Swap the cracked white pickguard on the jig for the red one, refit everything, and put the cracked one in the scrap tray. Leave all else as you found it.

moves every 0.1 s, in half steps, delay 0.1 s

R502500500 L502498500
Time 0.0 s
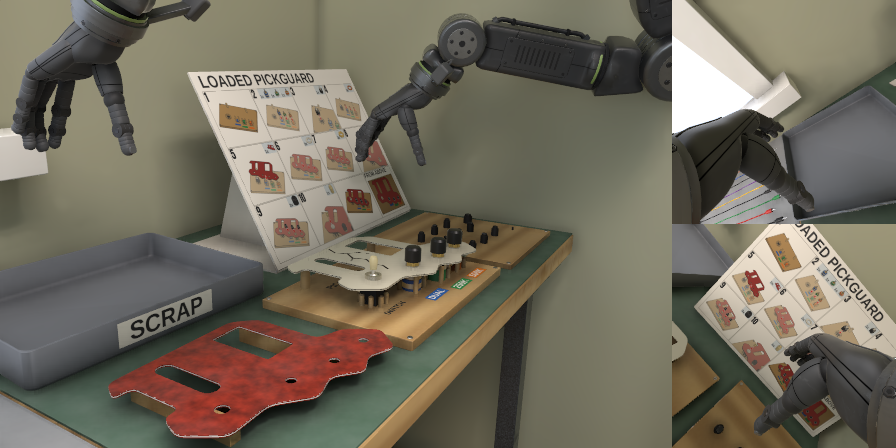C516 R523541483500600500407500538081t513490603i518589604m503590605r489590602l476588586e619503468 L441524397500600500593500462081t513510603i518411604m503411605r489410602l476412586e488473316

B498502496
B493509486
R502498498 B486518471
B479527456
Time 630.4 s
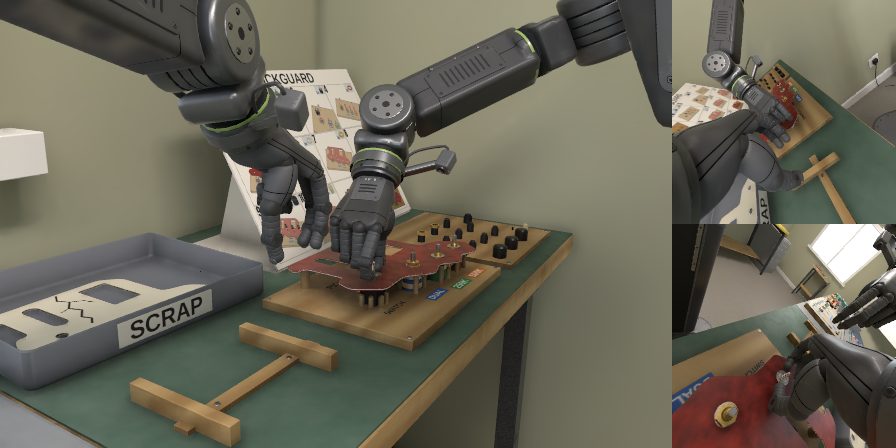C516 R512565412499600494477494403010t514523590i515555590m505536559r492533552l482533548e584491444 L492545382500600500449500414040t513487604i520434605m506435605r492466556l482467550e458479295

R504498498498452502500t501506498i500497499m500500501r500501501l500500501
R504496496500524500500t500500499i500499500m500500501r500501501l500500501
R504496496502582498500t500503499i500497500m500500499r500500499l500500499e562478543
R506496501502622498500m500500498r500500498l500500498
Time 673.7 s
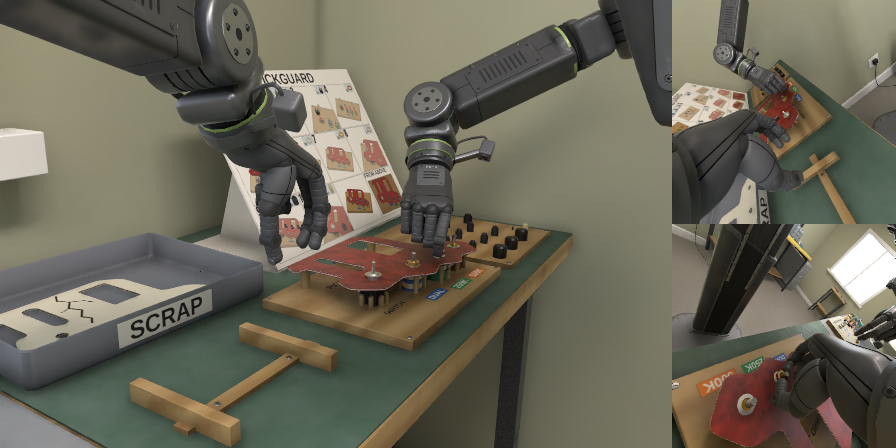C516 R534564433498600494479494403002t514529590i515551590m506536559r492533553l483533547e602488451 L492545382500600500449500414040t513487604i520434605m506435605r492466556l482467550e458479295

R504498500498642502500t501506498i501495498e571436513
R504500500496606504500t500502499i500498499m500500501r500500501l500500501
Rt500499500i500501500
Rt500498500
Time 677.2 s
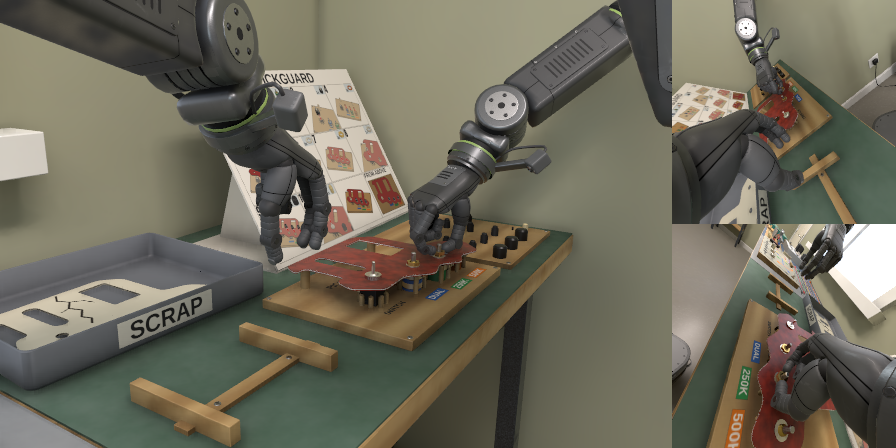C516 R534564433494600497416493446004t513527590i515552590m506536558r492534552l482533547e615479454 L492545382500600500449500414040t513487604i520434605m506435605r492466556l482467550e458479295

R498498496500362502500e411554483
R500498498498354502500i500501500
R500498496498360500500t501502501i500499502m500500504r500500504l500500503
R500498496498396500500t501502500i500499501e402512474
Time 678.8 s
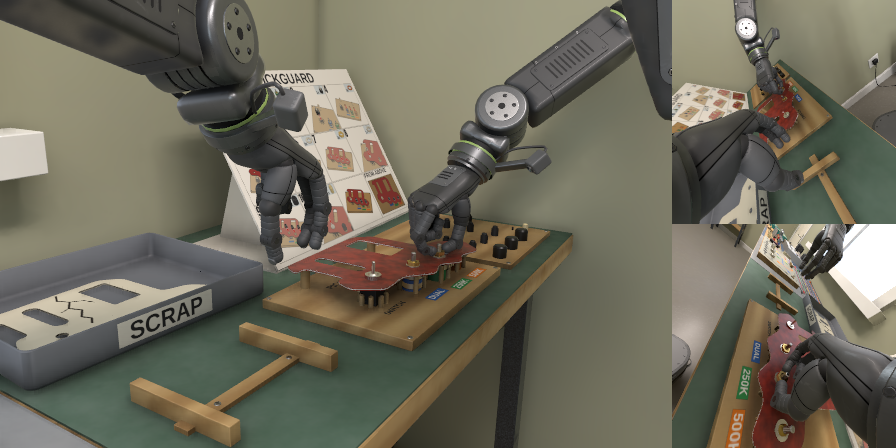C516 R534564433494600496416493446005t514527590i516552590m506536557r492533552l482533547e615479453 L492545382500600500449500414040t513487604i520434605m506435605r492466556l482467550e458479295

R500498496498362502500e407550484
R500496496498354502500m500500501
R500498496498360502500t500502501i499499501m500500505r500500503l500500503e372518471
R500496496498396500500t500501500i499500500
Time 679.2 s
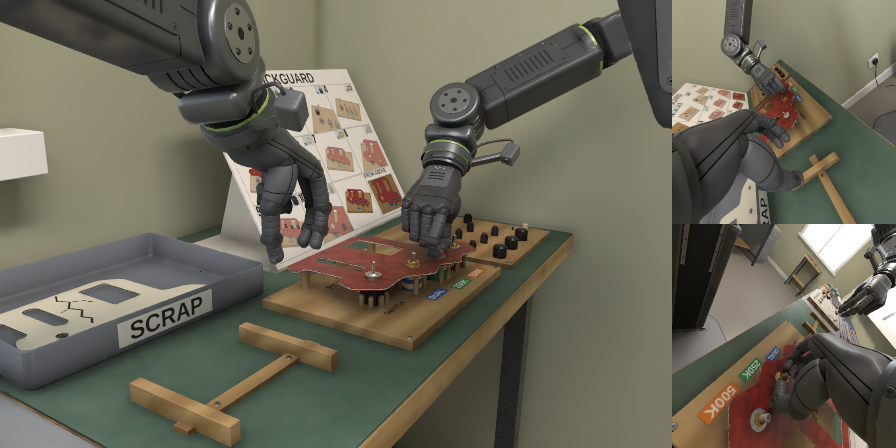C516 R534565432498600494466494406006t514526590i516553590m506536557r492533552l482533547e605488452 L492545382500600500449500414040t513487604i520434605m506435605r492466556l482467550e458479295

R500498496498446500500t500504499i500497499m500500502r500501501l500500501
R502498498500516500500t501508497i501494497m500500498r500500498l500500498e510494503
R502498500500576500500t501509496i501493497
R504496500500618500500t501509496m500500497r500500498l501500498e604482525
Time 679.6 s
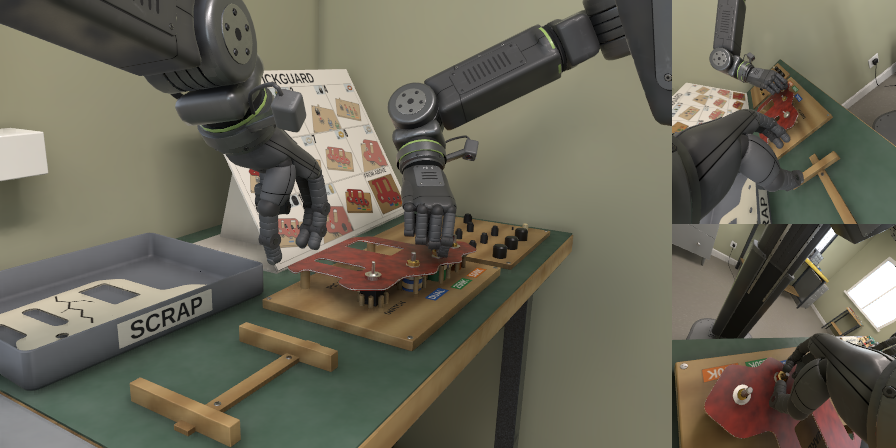C516 R534564432500600493506493400004t515527590i515551590m506536561r492534554l482533549e595489449 L492545382500600500449500414040t513487604i520434605m506435605r492466556l482467550e458479295

R504496498500640500500i501494498m500500497r500500498l501500498
R506496501500648500500t501508497r500500498e603456519
R506498501498642502500t501506497i501495498e563428515
R504498500496606504500t500502499i500498499m500500501r500500501l500500501
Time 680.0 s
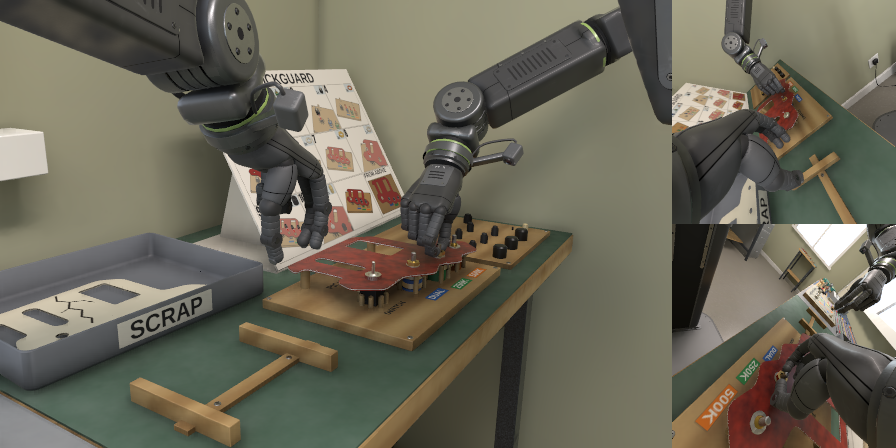C516 R534564432497600495453494412003t514528590i515551590m506536557r492534551l483533546e610485453 L492545382500600500449500414040t513487604i520434605m506435605r492466556l482467550e458479295

R504498498496556504500t500499500i500501500
R502498496498484502500t500499500
R501496494500424500500t501499500i500501500
R500498496500382500500i500501500e449568489
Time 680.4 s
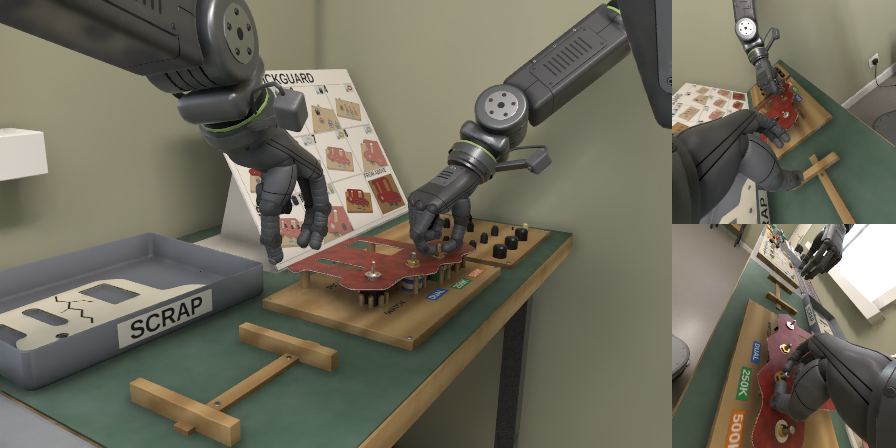C516 R534564433494600496415493448004t514527590i515552590m506536558r492533552l483533547e614478454 L492545382500600500449500414040t513487604i520434605m506435605r492466556l482467550e458479295

R500498498500362502500
R500498498498354502500
R498498496498360502500t500503501i500499502m500500504r499500503l500500503e377524469
R500498496498396500500t500502500i500500501
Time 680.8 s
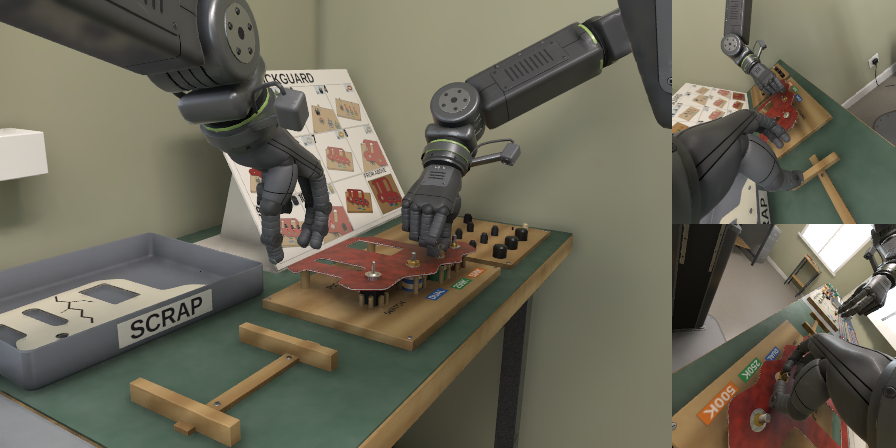C516 R534564432497600495466494406006t515526590i515553590m506536558r492533552l483533547e605488452 L492545382500600500449500414040t513487604i520434605m506435605r492466556l482467550e458479295

R500496496500446498500t500505498i500496499m500501502r500501501l500500501
R502498498500516498500t500508496i501493496m500500498r500500498l500500498
R502498500500576498500t500509495i501493496e567492517
R504496500500618500500t500510496i501493497m500500497r500500498l501500498
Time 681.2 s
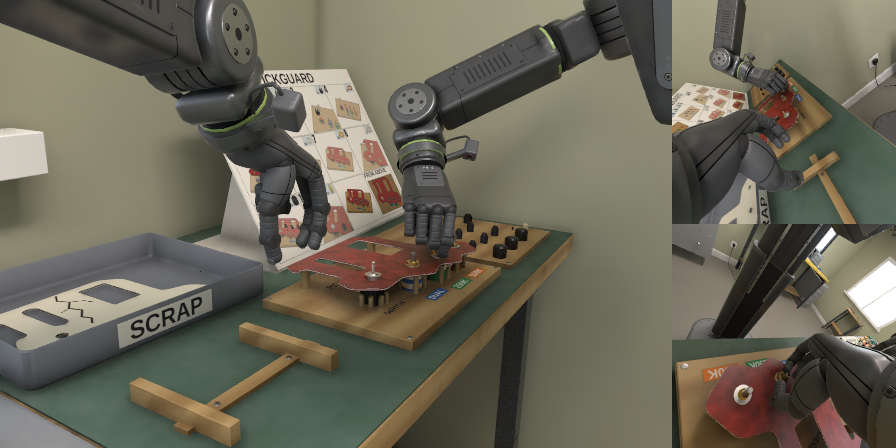C516 R534564432500600493506493400004t515527590i515551591m506536561r492534554l482533549e595489449 L492545382500600500449500414040t513487604i520434605m506435605r492466556l482467550e458479295

R504496500500638500500m500500497r500500498l501501498e612472524
R504496500500646502500r500500498
R504498502498642502500t501506497i501495498l500500499e565430515
R504498502498606504500t501502499i501498499m500500501r500500501l500499500
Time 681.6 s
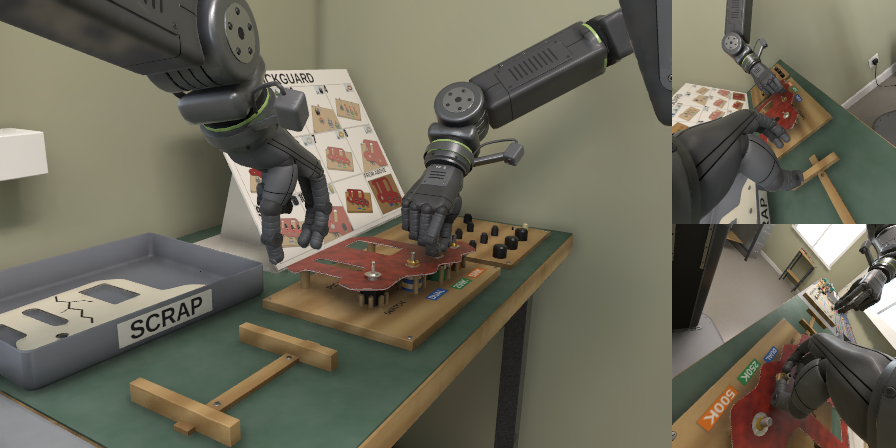C516 R534564432497600495452494412002t514529590i515551590m506536557r492534551l483533546e611485453 L493545382500600500449500414040t513487604i520434605m506435605r492466556l482467550e458479295

R502498500498554504500t500499500i500501500l500499501
R502496498498482502500t500498500
R500496496500422500500t500498500i499502500e485560492
R500498496500382500500
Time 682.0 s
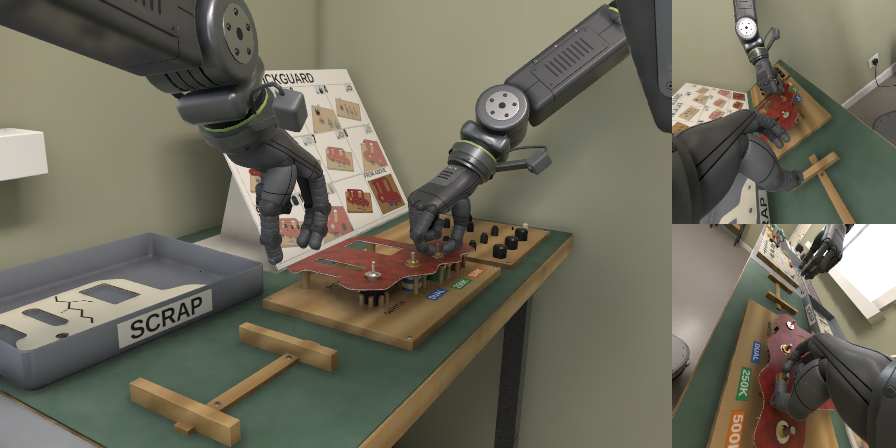C516 R534564433494600497415493448004t514528590i515552590m506536558r492533552l482533547e615479454 L492545382500600500449500414040t513487604i520434605m506435605r492466556l482467550e458480295

R500498498498362502500e409552483
R500500496498354502500
R501498494498360500500t500503500i500499501m500500505r500500504l500500503e372518471
R501496494498396500500t501502500i500500501r500500503
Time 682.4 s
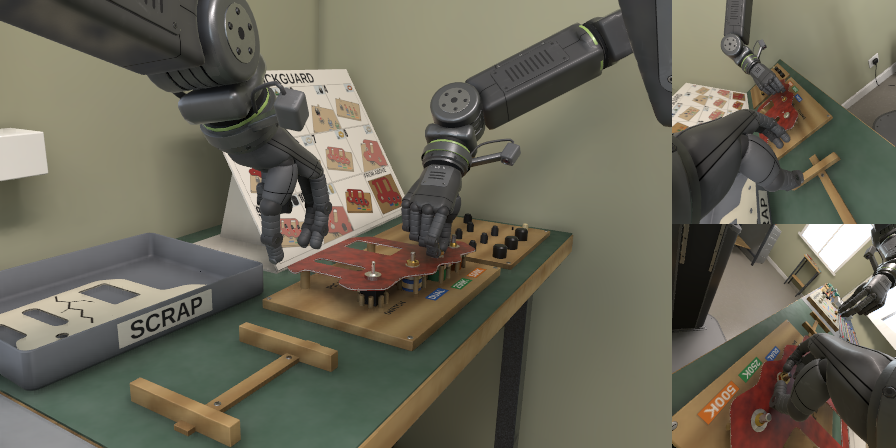C516 R534565433497600494466494406006t514526590i515553591m506536558r492533552l482533547e605488452 L492545382500600500449500414040t513487604i520434605m506435605r492466556l482467550e458479295

R500496496498446500500t501505498i501497499m500500502r500501501l500500501
R502496498500516500500t501508497i501494497m500500498r500500498l500501498e510494503
R502498500500576498500t500509496i501493497l501500498
R504496500500618498500m500500497r500500498l501500498e602480525
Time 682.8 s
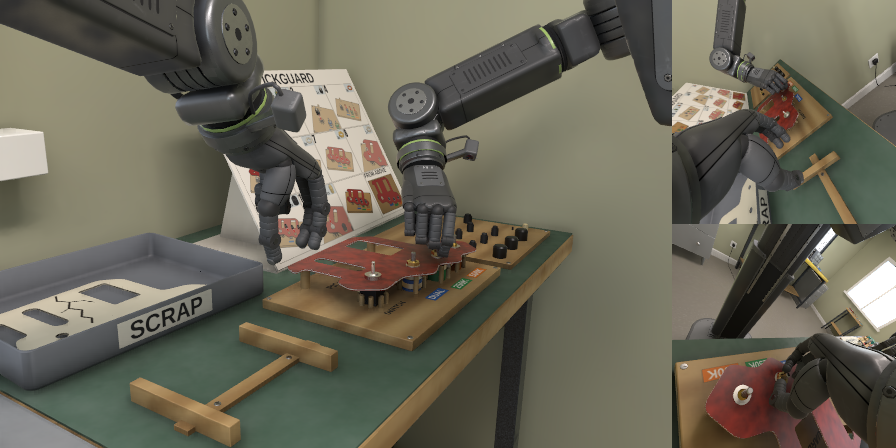C516 R534564432500600492507493401004t515528590i515552591m506536562r492534554l482533549e595489449 L492545382500600500449500414040t513487604i520434605m506435605r492466556l482467550e458479295

R504496498500638500500m500500497r500500498l501500498
R504498500500646500500t501509496i501494498r500500498e603456519
R504500502498642502500t501507497i501495498e563428515
R504500500498606504500t500502499i500498499m500500501r500500501l500500501
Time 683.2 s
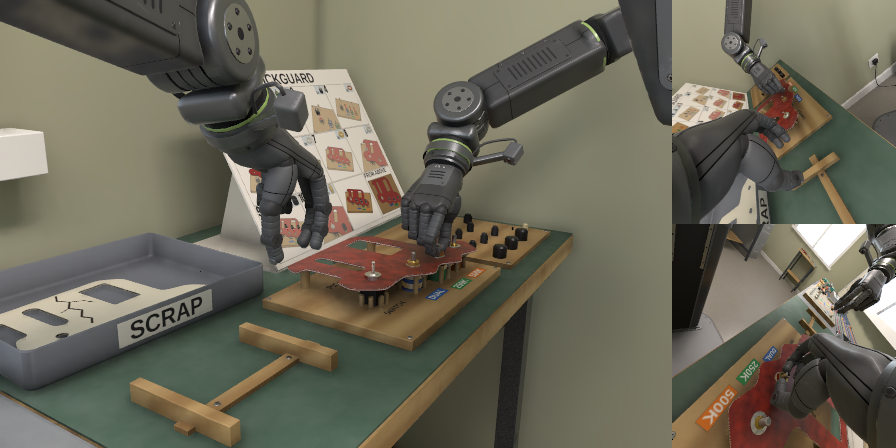C516 R534564432497600496444495417002t515529590i515551590m506536557r492533551l483533546e610485453 L492545382500600500449500414040t513487604i520434605m506435605r492466556l482467550e458479295

Rt500499500i500501500
R502500500t500499500
Rt500498500i500502500
Rt500497500i499503500
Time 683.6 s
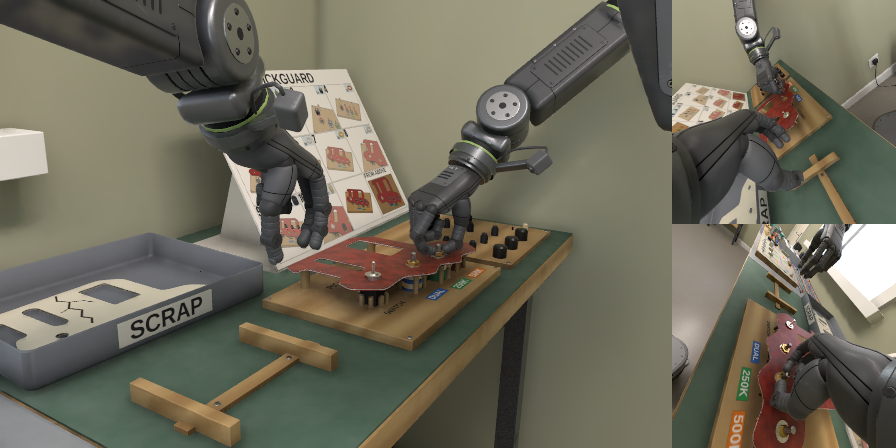C516 R534564433494600497414493449003t514528590i515551590m506536558r492533552l482533547e614476454 L492545382500600500449500414040t513487604i520434605m506435605r492466556l482467550e458480295

Rt500497501
Rt500497500m500500501
Ri500502501m500500502r500500502l500500501
R502498498500494500500t500500499i500500501m500500503
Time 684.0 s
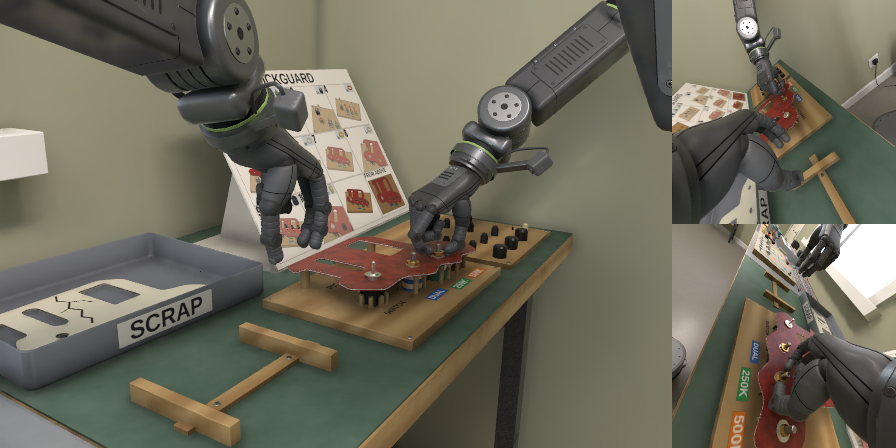C516 R534564433493600497413493451009t514524591i515554590m506536559r492533552l482533547e613476454 L492545382500600500449500414040t513487604i520434605m506435605r492466556l482467550e458480295

R502496496500458500500t500501500i500500501l500500501
R502496496500414500500r500500501l500500501
R500496496500378500500m499501501r499500501l500500501e455574487
R500498498500360500500l500500502
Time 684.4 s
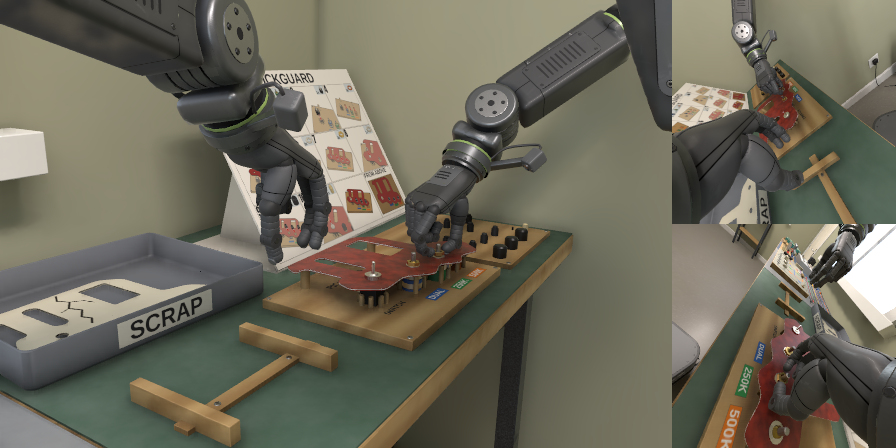C516 R534564432495600496428494431008t514524590i515555591m506536561r492533554l482533549e614481453 L492545382500600500449500414040t513487604i520434605m506435605r492466556l482467550e458480295

R500498496498354500500e382536476
R501498494498360500500t500502500i500498500
R500496496498396500500t500504500i500496501
R500496496498446500500t500502500i500498500
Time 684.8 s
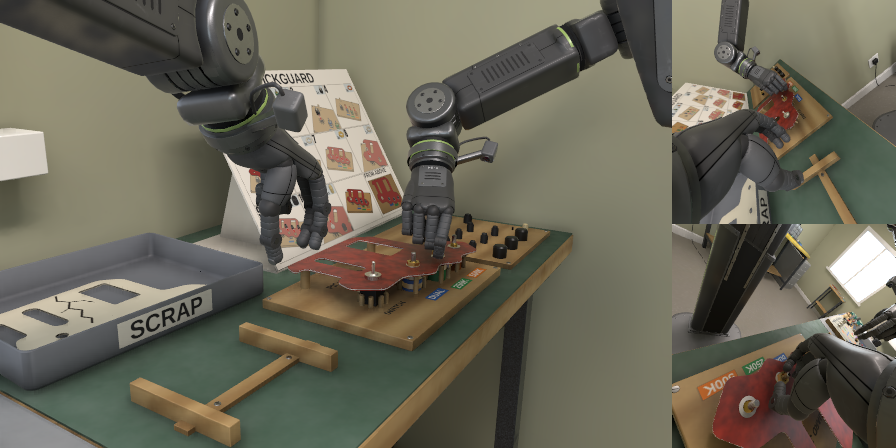C516 R534564432499600494494494400007t514525590i515554591m505537562r491533555l482533550e600488450 L492545382500600500449500414040t513487604i520434605m506435605r492466556l482467550e458479295

R502498498500518500500t500502499i500498499e510496503
R504498500500578500500t501504497i501496497m500500498r500501498l500500498
R504496500500620500500t501508496i501493496m500500497r500500497l501500498e604480525
R506496501500638500500i501494497l501500498
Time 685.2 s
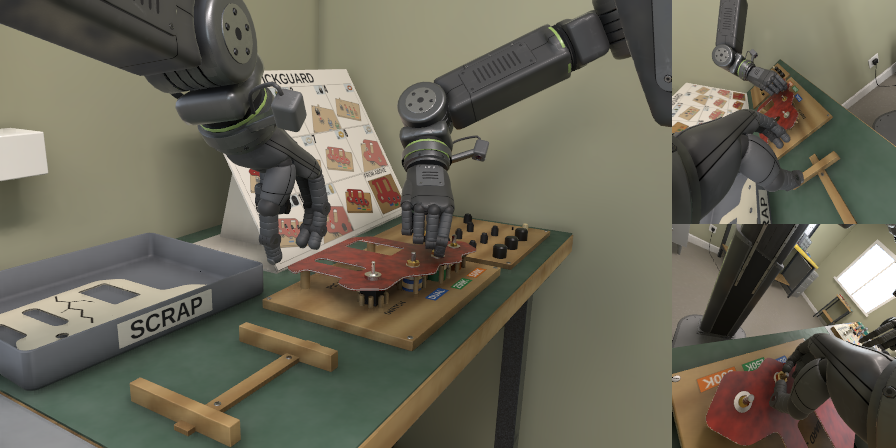C516 R534564432499600493495493400004t515527590i515551590m505537561r491534555l482533550e598489450 L492545382500600500449500414040t513487604i520434605m506435605r492466556l482467550e458479295

R506496501498646500500t501508497i501494498m500500497r500500498l501500498e601456519
R504498500498642502500t501506497i501495498m500500498
R504498500498606504500t500502499i500498499m500500501r500501500l500500501
R504498498498556504500t500499500i500501500r500500501
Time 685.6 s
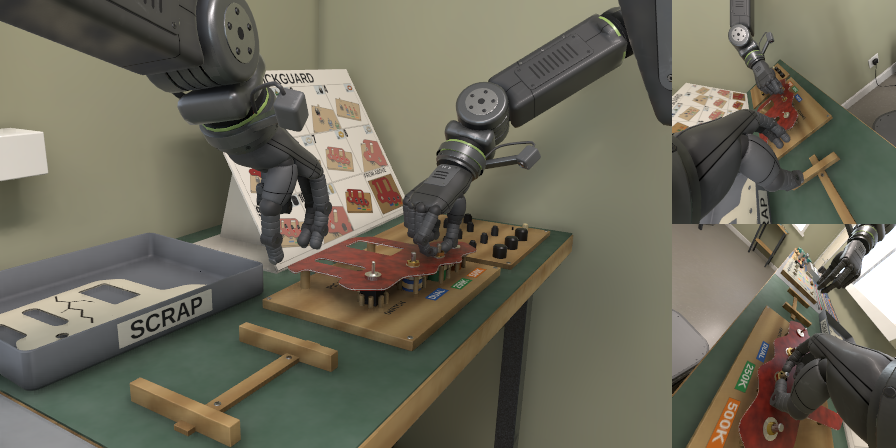C516 R534564433496600497423495436003t515528590i515551590m505537558r491534552l482533547e613483453 L492545382500600500449500414040t513487604i520434605m506435605r492466556l482467550e458479295

R502496496498484502500t500498500e504520498
R501496494498422500500i500501500
R499496494500380500500e445564488
R498496496498362502500
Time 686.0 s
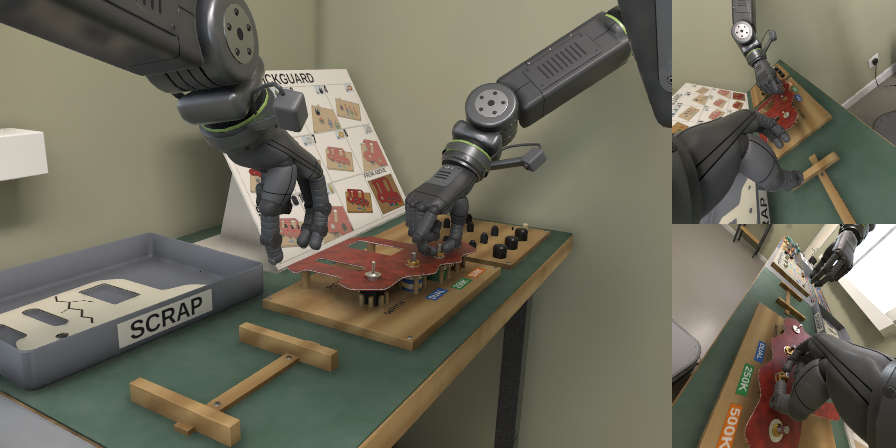C516 R534564432496600496428495431006t514526590i515552590m505537559r491534553l482533548e615482453 L492545382500600500449500414040t513487604i520434605m506435605r492466556l482467550e458479295

R498496496498354502500e384536476
R501498494496360502500t500502501i500499501m500500503r500500503l500500502e372518471
R500498496498396500500t500502500r500500502
R502498496498446500500t500504499i500497499m501500500r500501500l501500500
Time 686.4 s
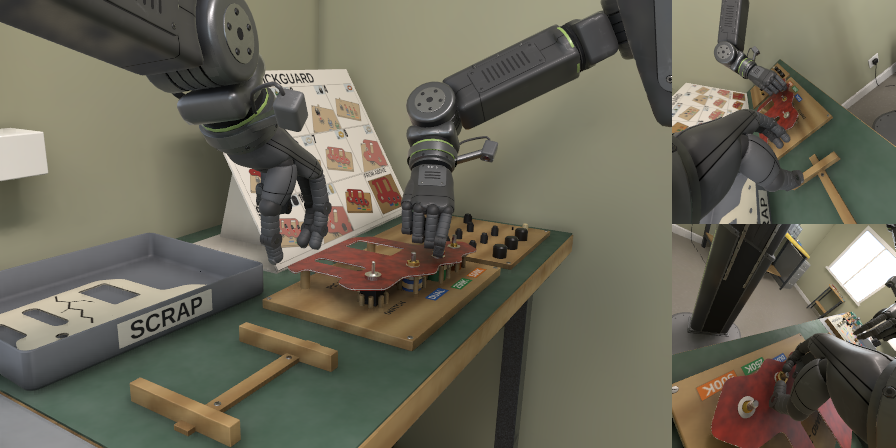C516 R534564432498600494485494401006t515526590i515552591m505537560r492534554l482533549e601489450 L492545382500600500449500414040t513487604i520434605m506435605r492466556l482467550e458479295

R502498498500518500500t500504498i500497498m500500497r500500498l501500498
R504496500500578500500t501506498i501496498r500500497e564490519
R504496500500618500500t501506498i501496499m500500497l500500498
R506496501500638500500t501507498i501495499m500500497r500500498l500500498e610468524
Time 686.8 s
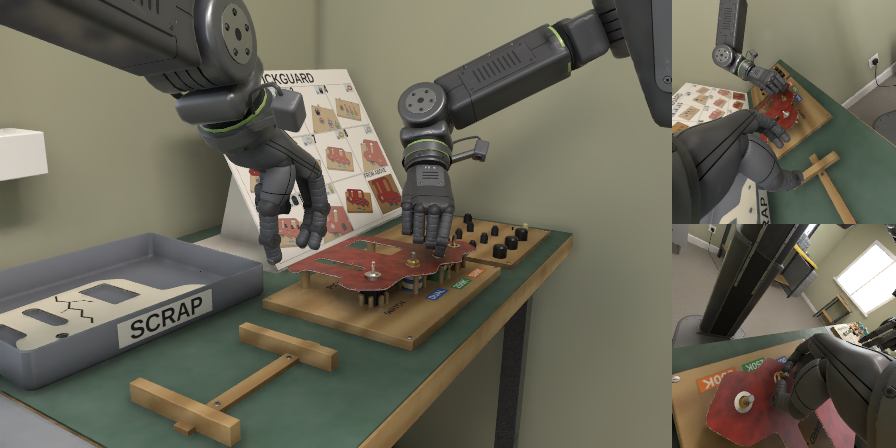C516 R534564432498600493487493401003t515527590i515550590m505537559r492534553l482533548e598488450 L492545382500600500449500414040t513487604i520434605m506435605r492466556l482467550e458479295

R506498503500646500500t501508497i501494498r500500498l500500498
R506500503498642500500t501506497i501495498
R506498501498606504500t500502499i500498499m500500501r500500501l500500501
R504498498496556504500t500499500i500500499
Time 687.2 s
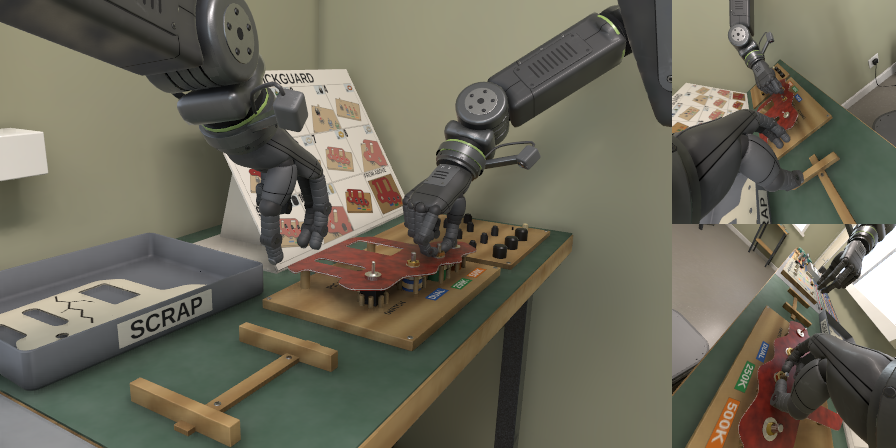C516 R534564433496600497424495436003t514528590i516550591m505537556r492534551l482533546e613482453 L492545382500600500449500414040t513487604i520434605m506435605r492466556l482467550e458479295

R502496496498484504500t501498500i500501500e504518498
R500496496500424500500t501497500i500502500
R499496494500382500500e445562488
R498498496498362502500t500499500i500502500m500500501
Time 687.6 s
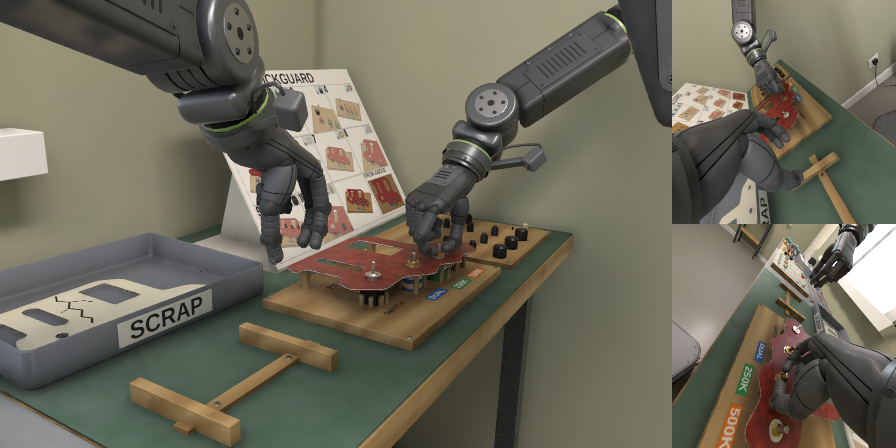C516 R534564433495600496428494431006t515525590i516552591m505537557r492534552l482533547e615481453 L492545382500600500449500414040t513487604i520434605m506435605r492466556l482467550e458479295

R500498496498354502500i499502500m500500503r500500502l500500501e386540476
R500498496498360502500t500502500i499498501m500500505r500500503l500500503
R502496496498396500500t500501500i499499500
R502496496500446498500t500504499i500496499m500500501r500501500l501500500
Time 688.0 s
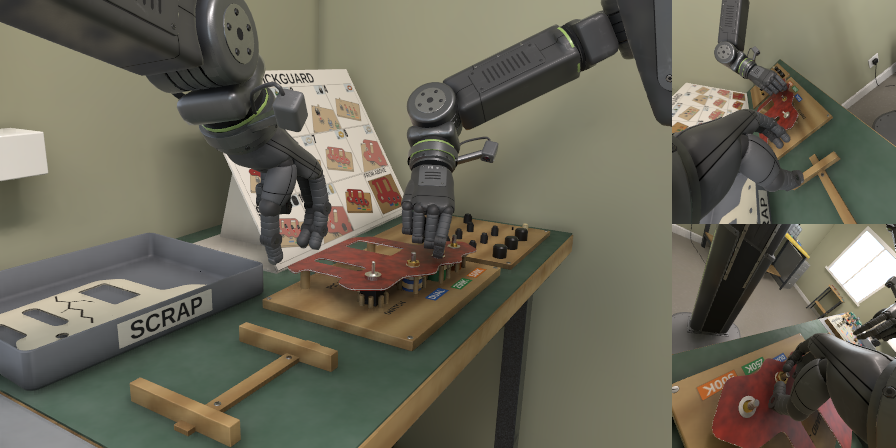C516 R534564432498600493493493400007t515525590i515553591m505536561r492534554l482533549e601488450 L492545382500600500449500414040t513487604i520434605m506435605r492466556l482467550e458479295

R502498498500516498500t500507497i501494497m500500497r500500498l501500498e508494503
R502498500500578500500t501509496i501493496
R504498500500618500500i501495497m500500497r500500498l501500498e602480525
R506496501500638500500t501509496i501493497m500500497r500500498l500500498
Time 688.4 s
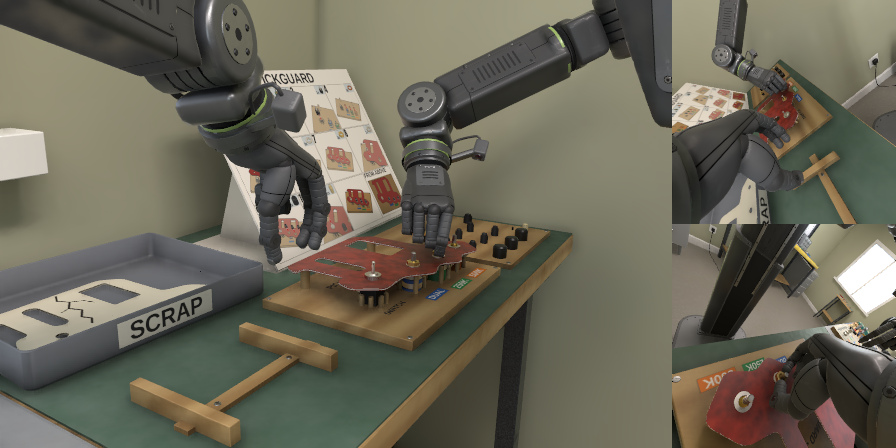C516 R534564432499600494487493401004t515527590i515550590m505536559r492534553l482533548e598489450 L492545382500600500448500414040t513487604i520434605m506435605r492466556l482467550e458479295

R506498501500646500500r500500498e601454519
R506498501498642502500t501507497i501495498
R506498501498606504500t500502499i500498499m500500501r500500501
R504498498495556506500t500499500i500501500l500500501
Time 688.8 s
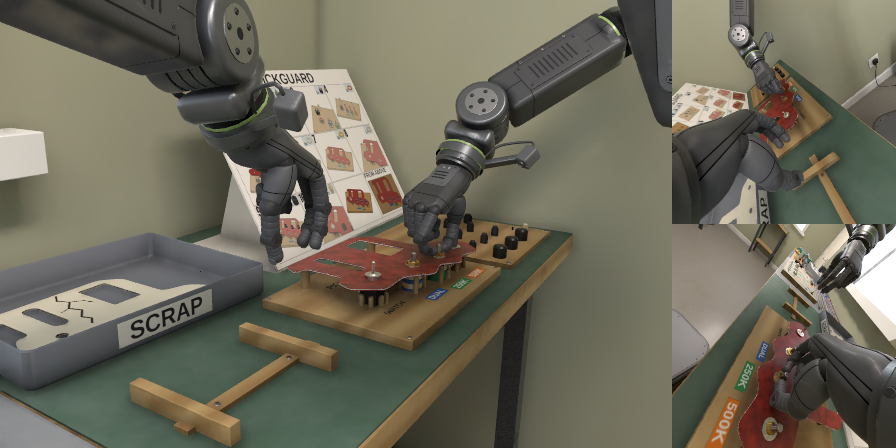C516 R534564433496600497423495436004t515527590i515551590m505536557r492534551l482533546e613483453 L492545382500600500449500414040t513487604i520434605m506435605r492466556l482467550e458479295

R502498496498484504500t500498500e502520498
R501496494500424500500t500498500i500501500m500500501
R501496494500380500500i500501500
R498496496498360500500i500502500m500500501r500500501l501500501e407552482
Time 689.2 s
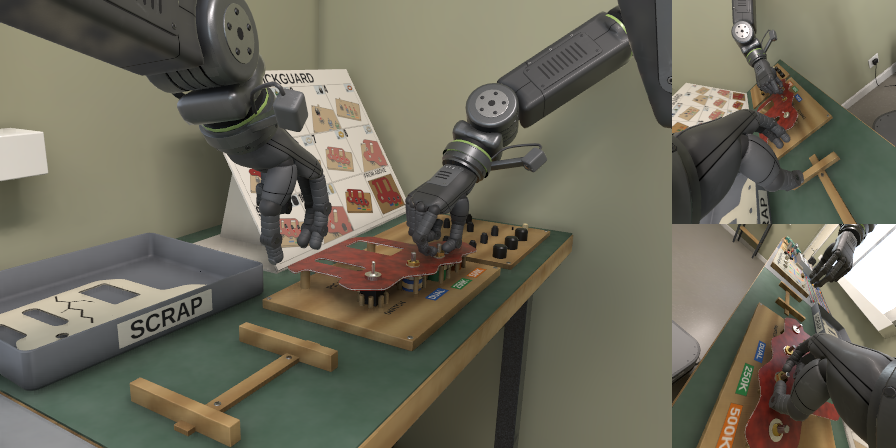C516 R534564433495600497428494431006t514525590i515552590m505536558r492534552l482533547e615481453 L492545382500600500449500414040t513487604i520434605m506435605r492466556l482467550e458479295

R498498496498354502500i499502501m500500502r500500502
R500498496498360502500t500502500i500499501m500500504r500500503l500500503e368516472
R500498496498396500500t500501500i500499501l500500502
R502498498498446500500t501504499i501496499m500500501r500501500l499500500
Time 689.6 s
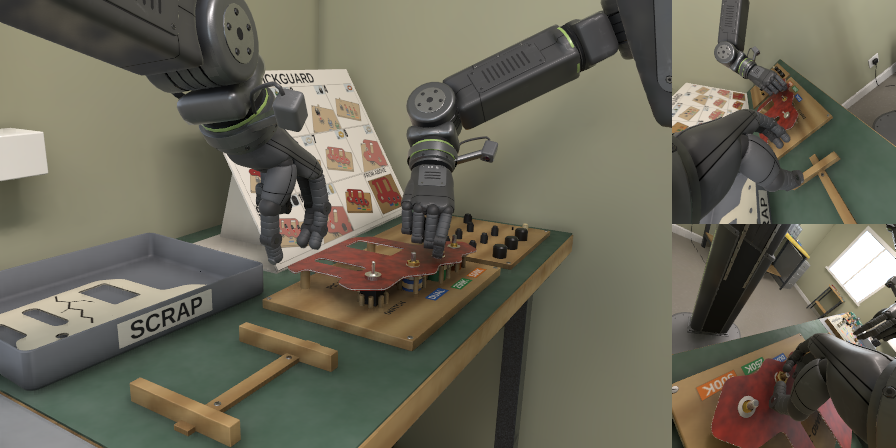C516 R534564432498600493494493400006t514526590i515553591m505536561r492533555l482533549e601489450 L492545382500600500449500414040t513487604i520434605m506435605r492466556l482467550e458479295

R502496498500518498500t501507497i501494497m500500497r500500497l500500498
R504496500500578500500t501509496i501493496m500500497l501500498e564490519
R504496500500618500500t501508497i501495498m500500497r500500498l501501498
R506496501500638500500t501509497i501494498m500500497r500500498l501501498e610468524
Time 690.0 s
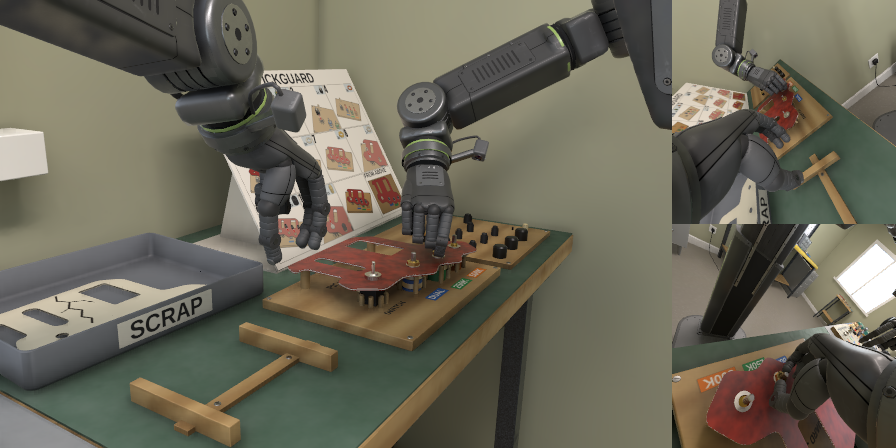C516 R534564432499600493487493401004t515527590i515550590m505536559r492534553l482533548e598488450 L492545382500600500449500414040t513487604i520434605m506435605r492466556l482467550e458479295

R506498501500646500500t501509496i501494497r500500498l500500498
R506500501498642502500t501507497i501495498l500500499
R506498501498606504500t500502499i500498499m500500501r500500501l500500501
R504498498496556504500t500499500i500501500
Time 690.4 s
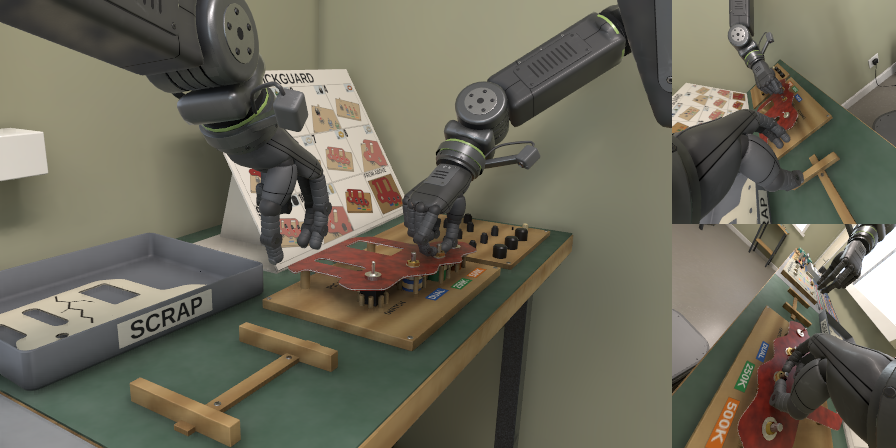C516 R534564433496600497424495436003t515528590i515551590m505536557r492534551l482534546e613482453 L492545382500600500449500414040t513487604i520434605m506435605r492466556l482467550e458479295

R502496496498484502500t500498500e502518498
R501496494500424500500t500497500i500502500m500500501
R501496494500382500500e447562488
R498498496498362502500t500499500i500502500m500500502r500500501l500500501
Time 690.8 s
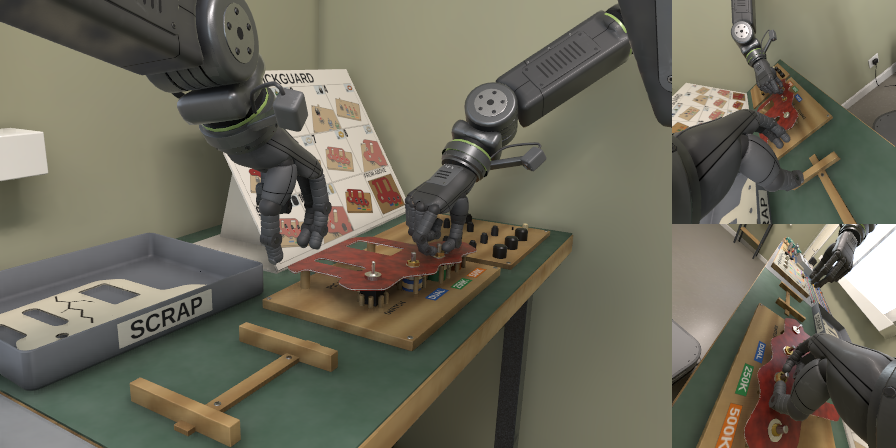C516 R534564432496600497428495431006t514525590i515552591m505536558r492534552l482534547e614481453 L492545382500600500449500414040t513487604i520434605m506435605r492466556l482467550e458479295

R500498496498354502500m500500503r500500502e386538476
R500498496498360502500t500502500i500498501m500500504r500500503l500499503
R500498496498396500500t500501500i499500501l500499502
R502498496498446500500t500504498i500497499m500501500r499500500l500500501
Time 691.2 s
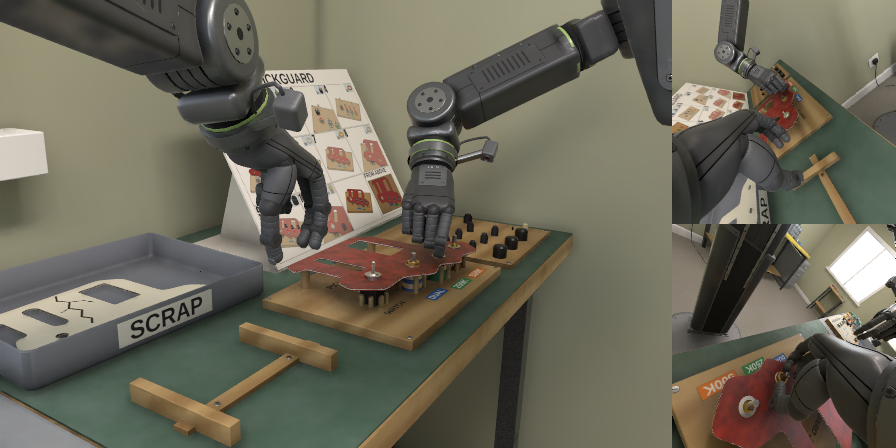C516 R534564432498600494494493400006t514525590i515553591m505536562r492534555l482533549e601488450 L492545382500600500449500414040t513487604i520434605m506435605r492466556l482467550e458479295

R502498498500518498500t501508497i501493497m500500497r500500498l500500498e508496503
R504496500500578500500t501509496i502492496l501500498
R504496500500620500500t501509497m500500497r500500498l501500498e604482525
R506496501500638500500i501494497m500500497r500500498l501500498
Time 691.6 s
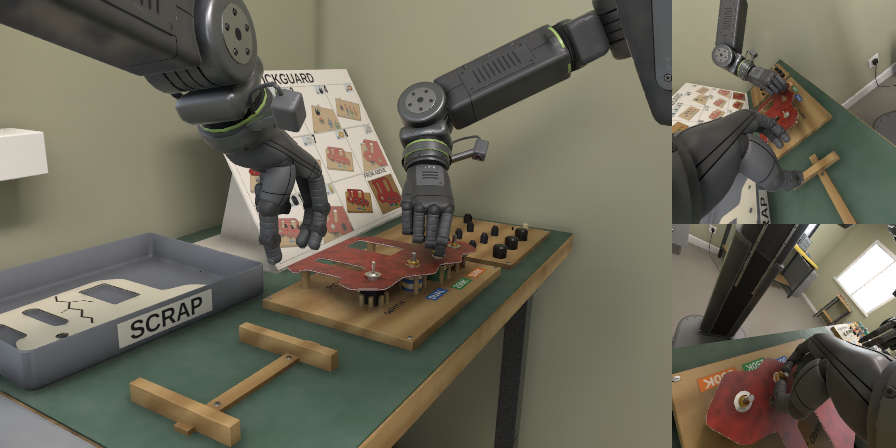C516 R534564432499600493495493400004t515527590i515550590m505536560r492534553l482533548e598489450 L492545382500600500449500414040t513487604i520434605m506435605r492466556l482467550e458479295

R506498501500646500500t501510496i501493497r500500498e603454519
R506498501498642502500t501507497i501495498
R504498500498606504500t500502499i500498499m500500501r500500501
R504498498t500499500i500501500l500500501
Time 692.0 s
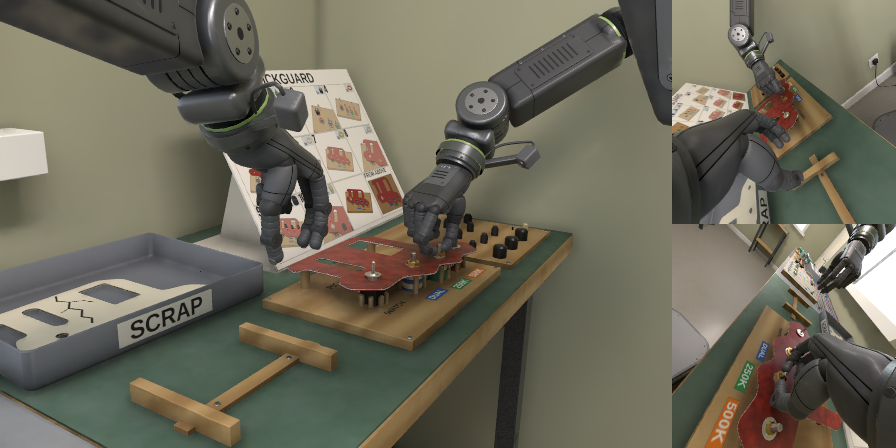C516 R534564433496600498424495436003t514527590i516551591m505536557r492533551l483533546e613483453 L492545382500600500449500414040t513487604i520434605m506435605r492466556l482467550e458479295

Rt500498500
R502500498498510502500t500497500i500502500
Rt500496501i500503500
Rt500497500i499504500m500500501
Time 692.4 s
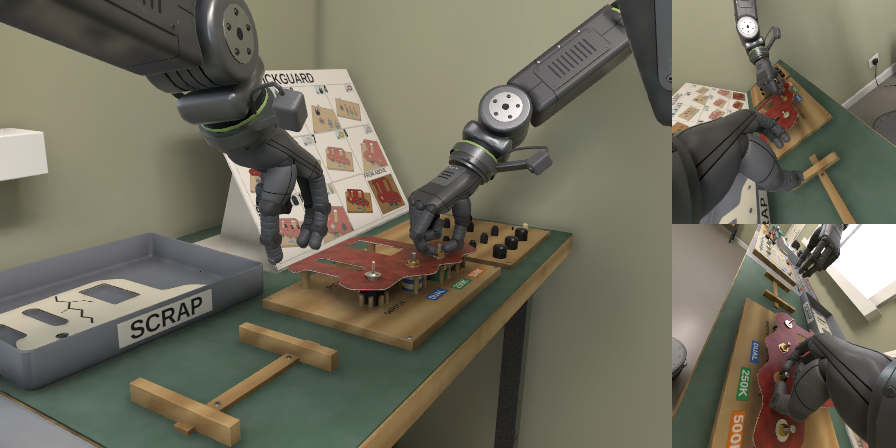C516 R534564433494600497413493451007t514525590i516552591m505536558r492533553l482533547e615478454 L492545382500600500449500414040t513487604i520434605m506435605r492466556l482467550e458479295

Ri499503501m500500503r500500502l500500501
Ri499502501
R502498498500492500500m500500503r500500503l500500502e498504500
R502496496500456500500t500503499i500497499m500500501r499500501e500538496
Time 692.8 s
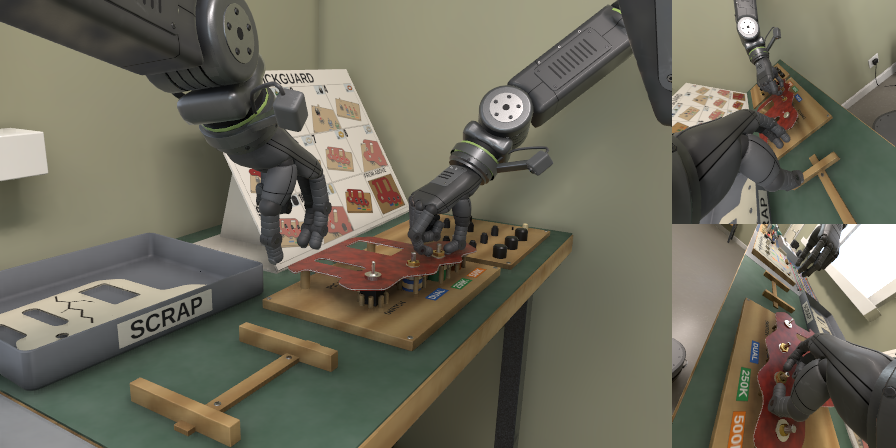C516 R534564433494600497413493451010t514523590i515556591m505536561r492533554l482533548e615478454 L492545382500600500449500414040t513487604i520434605m506435605r492466556l482467550e458479295

R501494494500414500500t501501500i500499500m500500501
R501496494500378500500t501503499i501497499e447564488
R500498496500362500500t500500501i500501501l500500501
R500498496498354502500
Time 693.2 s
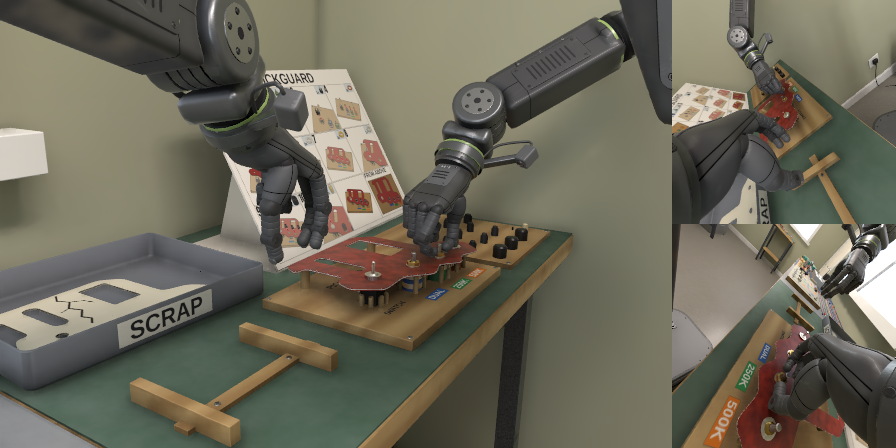C516 R534564432496600496441494419007t515525590i515554591m505536562r491533555l482533549e613484453 L492545382500600500449500414040t513487604i520434605m506435605r492466556l482467550e458479295

R501498494498360500500t500501501i500498501e374518471
R503498494498396500500t500500499i500499500
R502498496500446500500t500504498i500496498m500500499l500500499
R502498500500516500500t501507497i501494497m500500497r500500498l501500498e508492503
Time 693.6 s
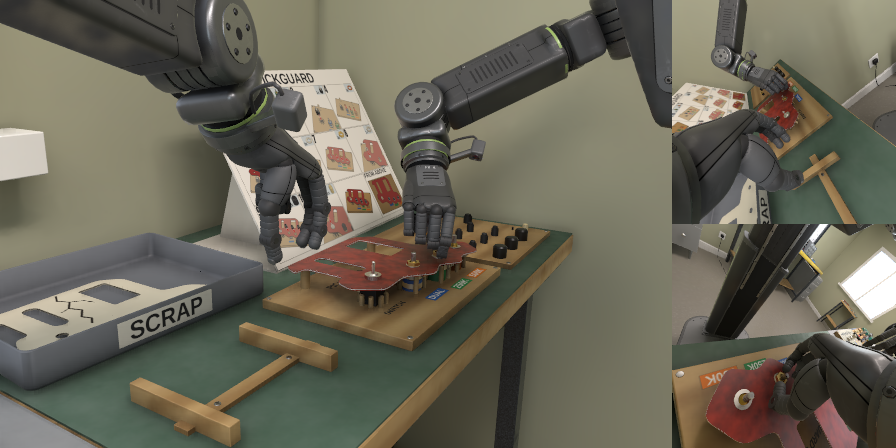C516 R534564432500600493505493400007t514525590i515553592m505536562r491533555l482533550e597489449 L492545382500600500449500414040t513487604i520434605m506435605r492466556l482467550e458479295

R504496502500576500500t501508497i501493496
R504496500500618500500t501508497m500500497r500500497l501500498e600480524
R506496499500640500500t501509497i501494498m500500497l501500498
R506496501498648500500i501493497r500500498e603454519
